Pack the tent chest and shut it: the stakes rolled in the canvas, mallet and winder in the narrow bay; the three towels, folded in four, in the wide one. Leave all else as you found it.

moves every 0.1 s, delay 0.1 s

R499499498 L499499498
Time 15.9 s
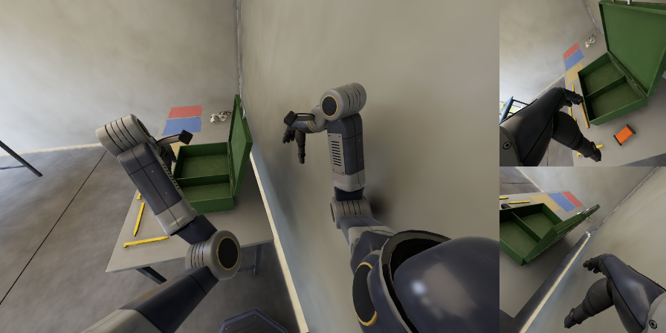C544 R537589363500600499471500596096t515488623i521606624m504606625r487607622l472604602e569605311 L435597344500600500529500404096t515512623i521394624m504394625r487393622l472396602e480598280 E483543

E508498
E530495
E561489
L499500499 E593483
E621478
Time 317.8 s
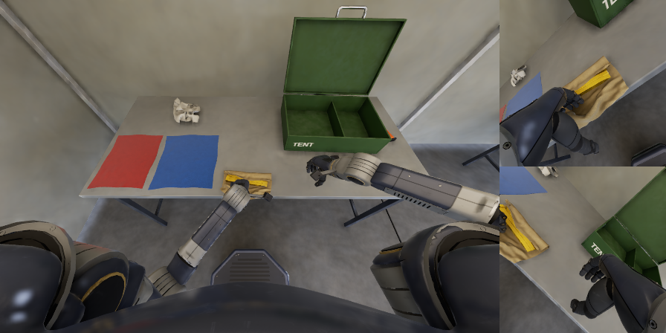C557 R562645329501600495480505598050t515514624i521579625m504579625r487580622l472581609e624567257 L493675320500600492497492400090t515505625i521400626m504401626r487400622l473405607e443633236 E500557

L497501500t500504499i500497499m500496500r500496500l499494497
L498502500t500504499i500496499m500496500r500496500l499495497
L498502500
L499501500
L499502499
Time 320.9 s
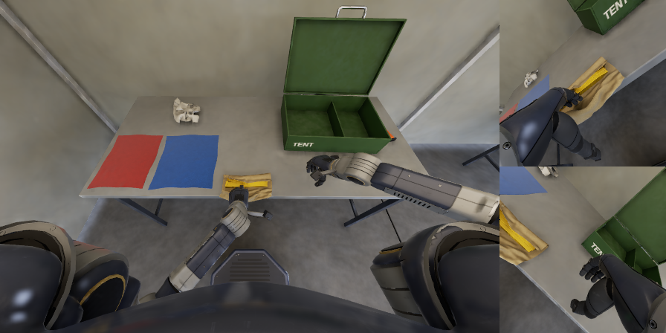C557 R562645329501600495480505598050t515514624i521579625m504579625r487580622l472581609e624567257 L492676312500599513499513401096t515511623i521396625m504396625r487395622l472397603e438629220 E500557

L501503498517499499500m500502500
L501503499517500499500t500497501i500503500m500503500r500503500
L500504500516500500500t500494501i500503500m500501500l500502501
L500505502516500500500t500497500m500503500r500503500l500499500
L501506503516500500500t500495501i500502501m500501500l500502501
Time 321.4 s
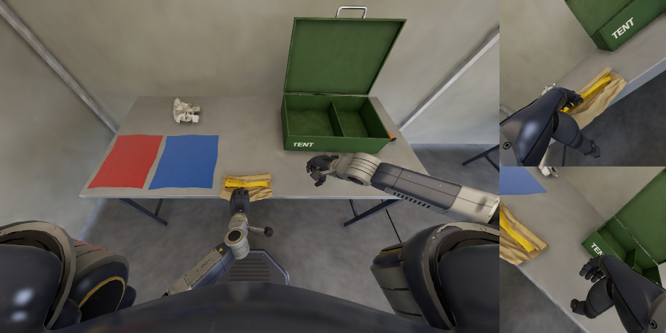C557 R562645329501600495480505598050t515514624i521579625m504579625r487580622l472581609e624567258 L493677313500591542500542409090t515505625i521401625m504399625r487399622l472399604e436627215 E500557

L501506504515500500500t500500499i500502500m500503500r500503500l500499500
L500505504514500499500t500497500m500501500l500503502
L500505504513500499500t500492501i500505500m500502500r500502500l500502501
L499505503511500500500t500499500i500499500l500502501
L499504503509500500500t500494500i500502500m500503500r500502500l500502501
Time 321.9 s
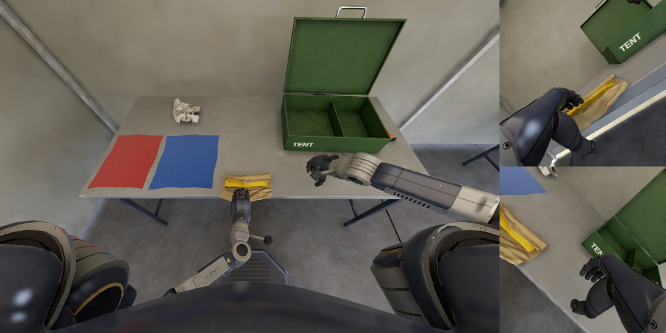C557 R562645329501600495480505598050t515514624i521579625m504579625r487580622l472581609e624567258 L494680316500576565500565424080t515499625i521405626m504402625r487403622l472402606e435629220 E500557

L499503502508500500500t500503499i500500499
L500503502507500500500t500498500i500503500
L500503501506500499500t500504500i500500499m500501500r500501500
L499502501505500499500t500502500i500499500m500501500
L499502501504500500500i500499500
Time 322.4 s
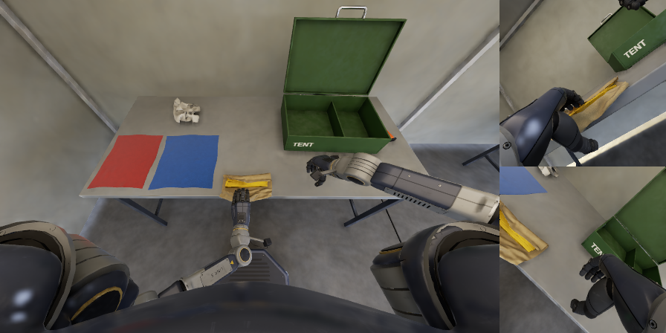C557 R562645329501600495480505598050t515514624i521579625m504579625r487580622l472581609e624567258 L494682318501567574500574433079t515500625i521406625m504405625r487405622l472404607e436630225 E500557

L499502500503500500500
hold
hold
hold
L499499505
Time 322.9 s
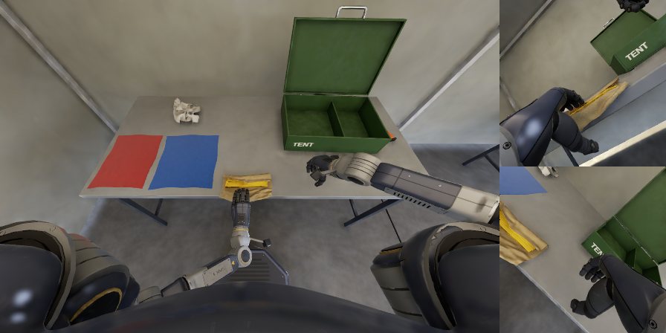C557 R562645329501600495480505598050t515514624i521579625m504579625r487580622l472581609e624567258 L494682319501564577500577436080t515501625i521405625m504405625r487405622l472404607e436630226 E500557

L499499511
L499498514
L499498513t500502500r500501500
L499497510t500497500i500503500m500501500
L499496506t500498500m500503500r500502500l500502501
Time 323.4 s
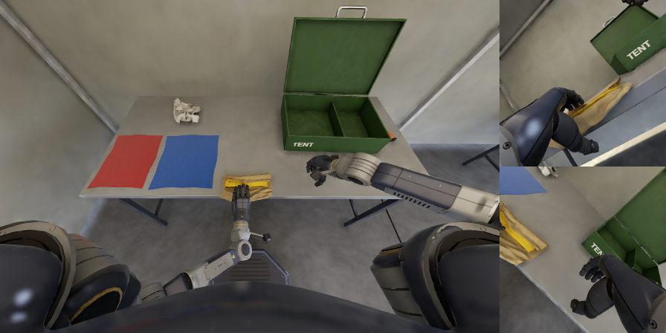C557 R562645329501600495480505598050t515514624i521579625m504579625r487580622l472581609e624567257 L494681325501564577500577436081t515502625i521405625m504405625r487405622l472404607e438631229 E500557

L499493503i500502500m500501500r500502500
L499492501t500492501i500505501m500503500r500505500l500504502
L499492498t500497500i500503500m500504500
L499492497i500504500m500505500r500505500l500504501
L499493496t500501499i500502500m500505500l500503501
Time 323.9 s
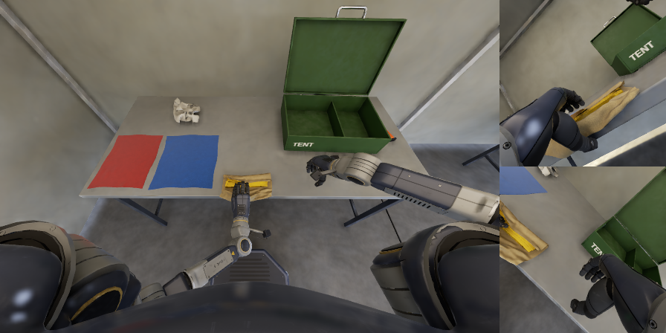C557 R562645329501600495480505598050t515514624i521579625m504579625r487580622l472581609e624567257 L494678326501564577500577436070t515495625i521411626m504409625r487410622l472408608e437631227 E500557

L499493496t500499499i500504500m500505500r500504500l500504501
L500494495t500498500m500503500
L500494495t500496500i500503500m500503500r500504500l500504500
L499495495t500495500i500502500m500502500
L499495495t500496500i500504500m500504500r500504500l500503500
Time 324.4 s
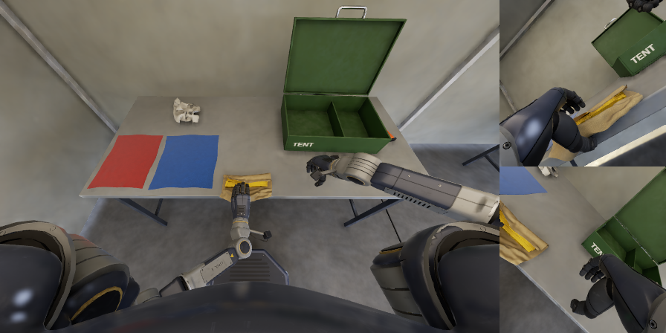C557 R562645329501600495480505598050t515514624i521579625m504579625r487580622l472581609e624567257 L494675324501564577500577436062t515493625i521416626m504416625r488416622l472414609e436630224 E500557

L499495495t500496500
L499495495i500501500m500501500r500505500l500505500
L500496496t500490499i500504499m500503499r500505500l500505500
L500497496t500499500i500501500m500501500r500503500l500503500
Lt500492500i500505500m500504500r500504500l500504500
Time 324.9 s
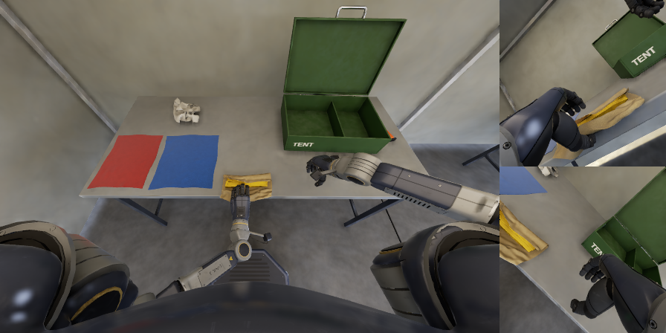C557 R562645329501600495480505598050t515514624i521579625m504579625r487580622l472581609e624567258 L494673322501564577500577436049t515485624i521420625m504420625r488422622l472420609e435629223 E500557

Lt500502500i500500501m500501500r500498500l500498500
hold
Li500498500
hold
Lt500499500i500501499m500501500r500501500l500501500
hold
L499500499t500498500i500502500
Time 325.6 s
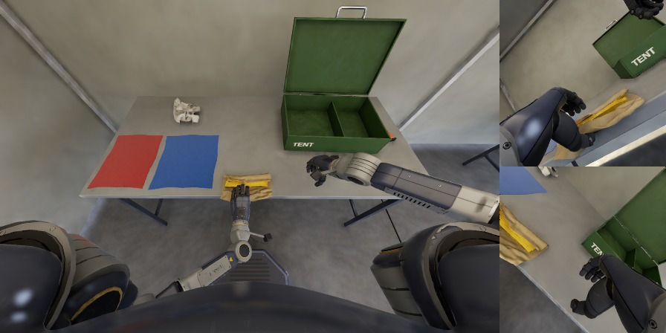C557 R562645329501600495480505598050t515514624i521579625m504579625r487580622l472581609e624567258 L494672322501564577500577436047t515485624i521422625m504422625r488421622l472420609e435629223 E500557

Lt500497500r500506500l500506500
L499501498t500499500r500502500l500501500
L499502498t500498500i500501500r500505500l500505500
Lt500492499i500504499m500502500r500503500
L499501498t500496500i500505500m500504500r500504500
L499501498t500496500i500505500m500504500r500504500l501503500
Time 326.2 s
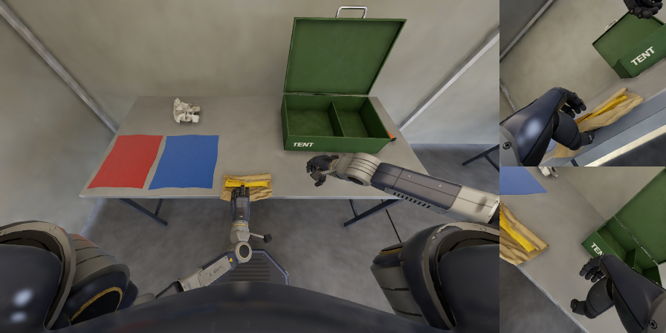C557 R562645329501600495480505598050t515514624i521579625m504579625r487580622l472581609e624567258 L494673321501564577500577436038t515478624i521426625m504424625r488428622l472425609e435629223 E500557

L500502498t500497500i500504500m500504500l501503500
L500501498t500497500i500505500m500504500r500504500l500504500
L499501498t500497500i500504500m500504500l500504500
L499501498t500497500i500504500m500504500r500504500l500504500
L499502498t500497500i500504500m500504500r500503500l500504500
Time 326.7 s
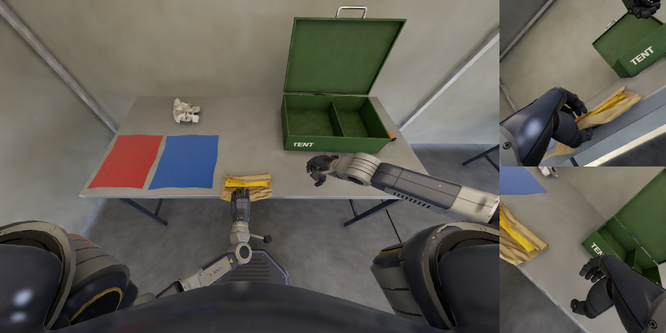C557 R562645329501600495480505598050t515514624i521579625m504579625r487580622l472581609e624567258 L494674320501564577500577436029t516475624i521432625m504430625r488432622l472430609e435629223 E500557

L499502497t499497500i500504500m500504500r500504500l500504500
Lt499497500i500504500m500504500r500503500l500503500
L499501498t500497500i500504500m500504500r500504500l500504500
L499502498t500496500i500504500m500504500r500503500
L500502497t500496500i500505500m500504500r500504500l500504500
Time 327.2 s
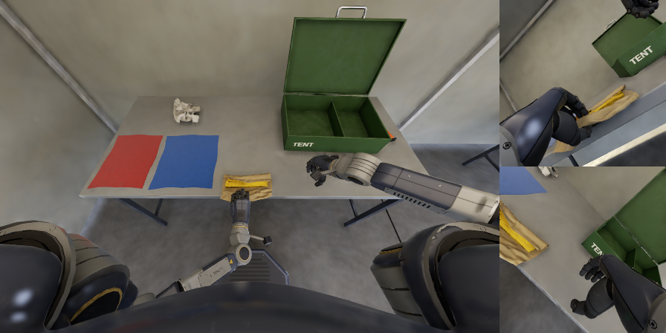C557 R562645329501600495480505598050t515514624i521579625m504579625r487580622l472581609e624567258 L494675320501564577500577436018t515470624i521439625m504436625r488438622l472437609e435629223 E500557

L500501497t500496500m500504500r500504500l500504500
L499501498t500496500i500504500m500504500r500504500l500504500
L499501498t500496500i500503500m500504500r500503500l500503500
L499501498t500496500i500504500m500504500r500504500l500504500
L499501498t500496500i500505500m500504500r500505500l500506500
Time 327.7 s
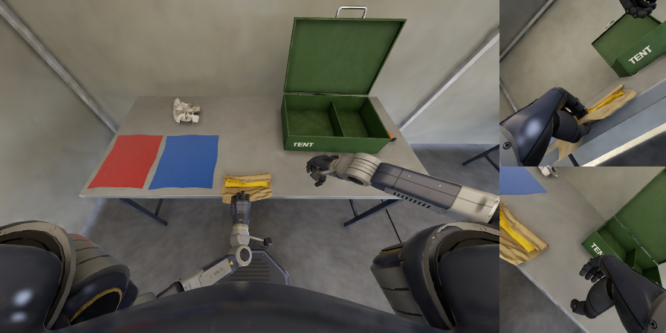C557 R562645329501600495480505598050t515514624i521579625m504579625r487580622l472581609e624567258 L494676319501564577500577436006t515464624i521444625m504442625r488444622l472442610e435629223 E500557

L499501498t500496500i500505500m499504500r500505500l500506500
Lt500496500i500506499m499504500r500505500l501506500
Lt500496500i500506499m500504500r500505500l501505500
Lt500495500m500505500r500505500
Lt500493500m500505500
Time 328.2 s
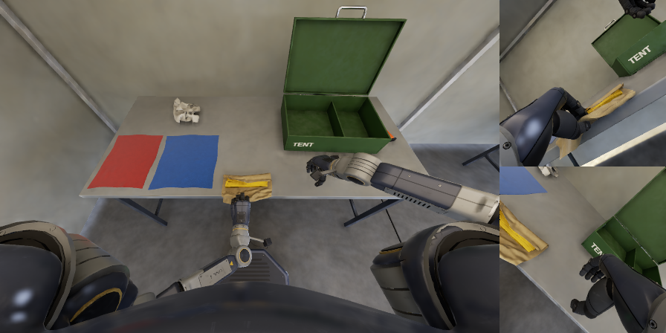C557 R562645329501600495480505598050t515514624i521579625m504579625r487580622l472581609e624567258 L494677318501564577500577436000t515462625i521449626m504449625r487452622l473451610e435629223 E500557

Lt500492499m500505500
Lt501491497i499506498m500501499
Lt502483494i499511496m501504498
Lt503476490i498515494m501506497
Lt503475490m501506497
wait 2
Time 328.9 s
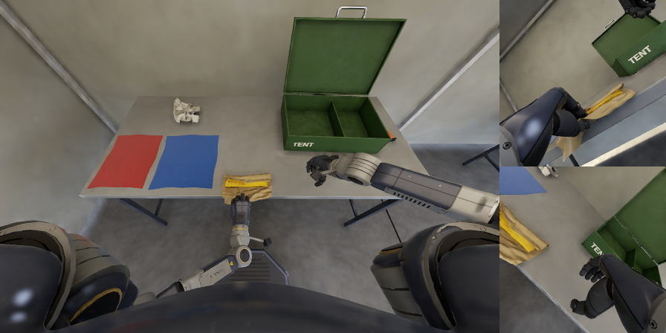C557 R562645329501600495480505598050t515514624i521579625m504579625r487580622l472581609e624567258 L494677318501564577500577436000t513460625i519449626m504451626r488453622l473451610e435629223 E500557

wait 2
L499497499
L499494500t504473489i500516494
L499492500m500507496
L499491500
L499491501t504473488
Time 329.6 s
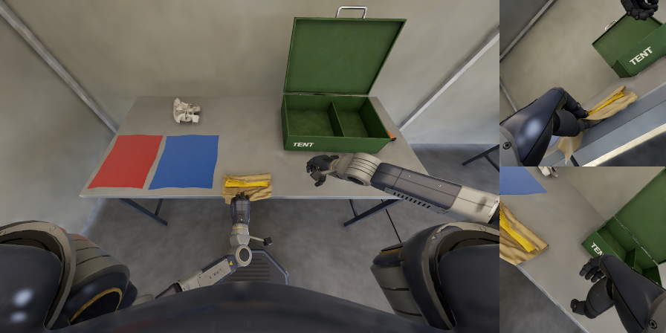C557 R562645329501600495480505598050t515514624i521579625m504579625r487580622l472581609e624567258 L494674319501564577500577436000t514460625i522450625m503451625r488453622l473451610e434629222 E500557

L499490503
L500490504
L500491504
L499492505e503500497
L499492505
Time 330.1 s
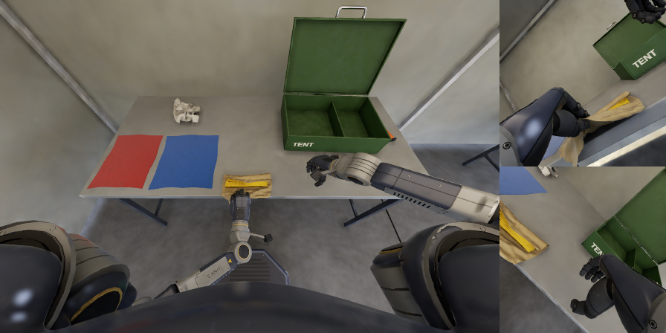C557 R562645329501600495480505598050t515514624i521579625m504579625r487580622l472581609e624567258 L494669321501564577500577436000t514460625i522450625m503451625r488453622l473451610e435629221 E500557

L499492506499500500500
L499493506498500500500
L499495505498500500500
L500496504498500500500
hold
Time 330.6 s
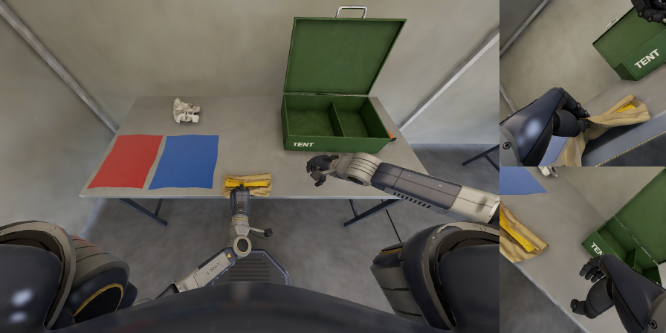C557 R562645329501600495480505598050t515514624i521579625m504579625r487580622l472581609e624567258 L494666324500567574500574433000t514460625i522450625m503451625r488453622l473451610e436629220 E500557

hold
L499499499
hold
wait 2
L499497501498500500500
L499494502496500500500
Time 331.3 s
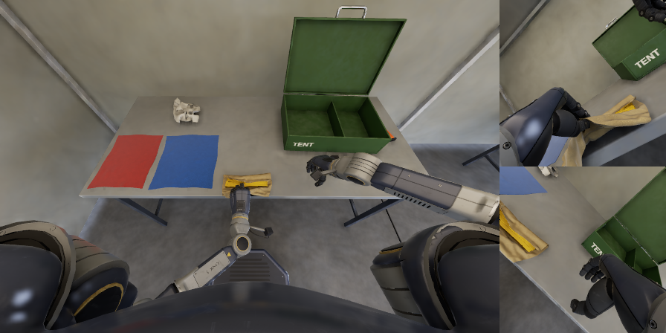C557 R562645329501600495480505598050t515514624i521579625m504579625r487580622l472581609e624567258 L494665325500568573500573432000t514460625i522450625m503451625r488453622l473451610e436629220 E500557

L499491503495500500500
L499490504494500500500
L499490506493500500500
L499491507492500500500
L499491507491500500500
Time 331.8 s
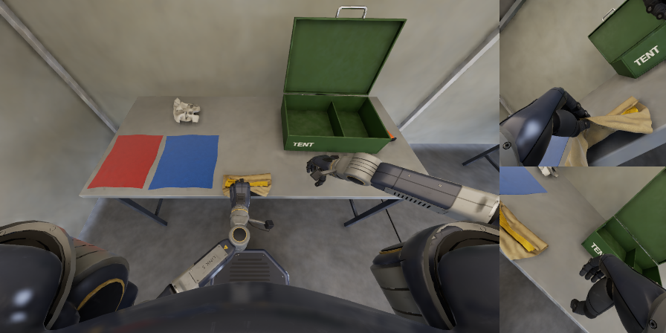C557 R562645329501600495480505598050t515514624i521579625m504579625r487580622l472581609e624567258 L494661327500575566499566425000t514460625i522450625m503451625r488453622l473451610e437629219 E500557

L499492508490500500500
L499493508491500500500
L500495506493500500500
hold
hold
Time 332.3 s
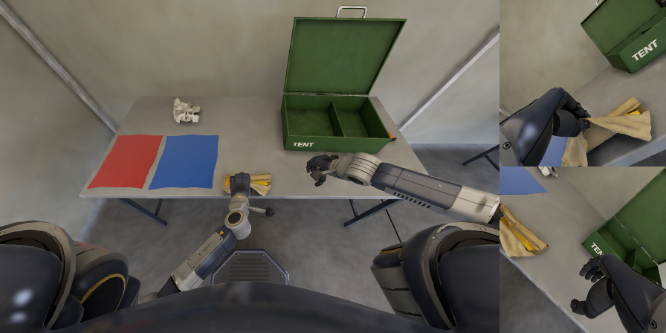C557 R562645329501600495480505598050t515514624i521579625m504579625r487580622l472581609e624567257 L494658331500585553500553415000t514460625i522450625m503451625r488453622l473451610e440630223 E500557

L499499498
hold
hold
hold
hold
L499501495502500499500
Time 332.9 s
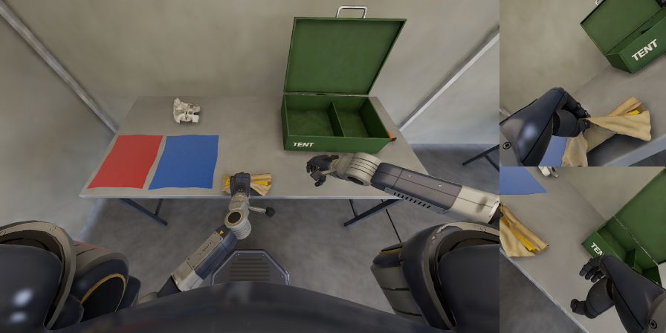C557 R562645329501600495480505598050t515514624i521579625m504579625r487580622l472581609e624567257 L494658331500585553500553415000t514460625i522450625m503451625r488453622l473451610e440630223 E500557

L499503490504500499500
L499505485505500500500
L499506483506500500500
L499507483507500500500
L499508483507500500500
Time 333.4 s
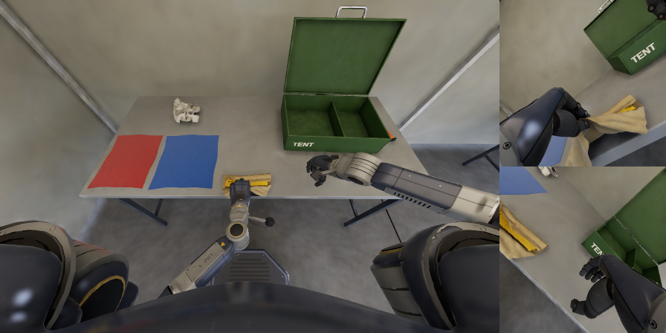C557 R562645329501600495480505598050t515514624i521579625m504579625r487580622l472581609e624567258 L494661324500579561500561421000t514460625i522450625m503451625r488453622l473451610e437628217 E500557

L498509484507500500500
L499511485506500500500
L499512486507500500500
L499513486507500500500
L499514486506500499500
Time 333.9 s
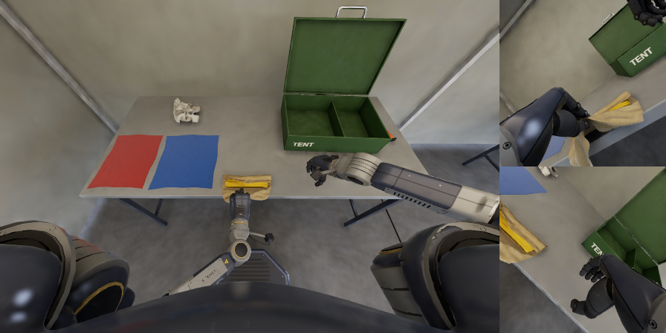C557 R562645329501600495480505598050t515514624i521579625m504579625r487580622l472581609e624567258 L494667317500571571499571429000t514460625i522450625m503451625r488453622l473451610e434627216 E500557

L499514488505500499500
L499513489504500500500
L499513490504500500500
L499511492
L500508492501500500500
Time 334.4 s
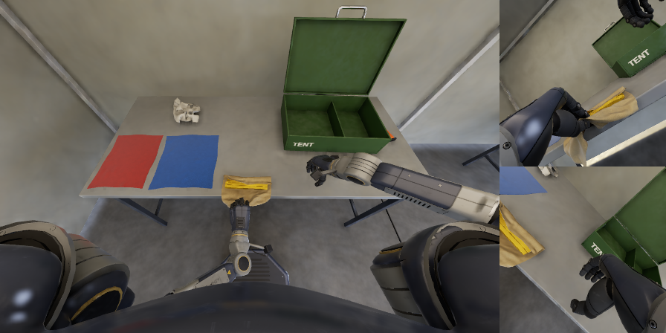C557 R562645329501600495480505598050t515514624i521579625m504579625r487580622l472581609e624567258 L494674311501565576500576435000t514460625i522450625m503452625r488453622l473451610e433628218 E500557

L500505491
L499503491
L499502491
L499501491
L499500492e501498496
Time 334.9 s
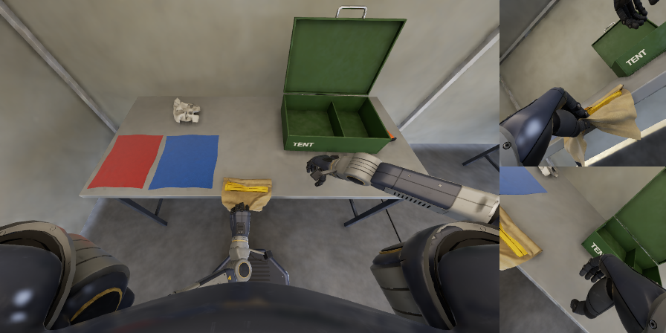C557 R562645329501600495480505598050t515514624i521579625m504579625r487580622l472581609e624567258 L494676308501565576500576435000t514460625i522450625m503452625r488453622l473451610e432627218 E500557

L499500494501500500500e502499496
L499500496
hold
hold
hold
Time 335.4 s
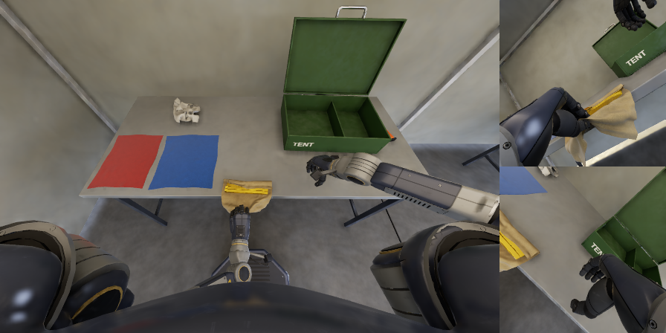C557 R562645329501600495480505598050t515514624i521579625m504579625r487580622l472581609e624567258 L494676306501564577500577436000t514460625i522450625m503452625r488453622l473451610e432627216 E500557

hold
hold
L499502501
L499505502
L499507502
L500507502
